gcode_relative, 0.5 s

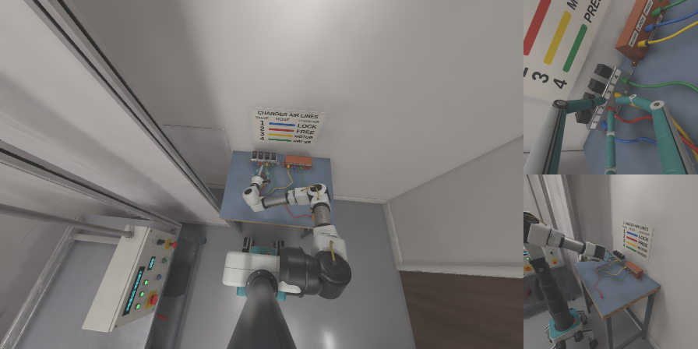R 615 44 93, 88 -18 -44, -43 9 -90, 22, tips 0 -17 199, 15 9 200, -15 9 199. Base. Camera 39 2 1151, 44 4 -89, 9 -100 0

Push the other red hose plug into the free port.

G91 G1 X-52.8 Y-56.2 Z10.0 A1.4 B3.8 C-18.2 S22.2
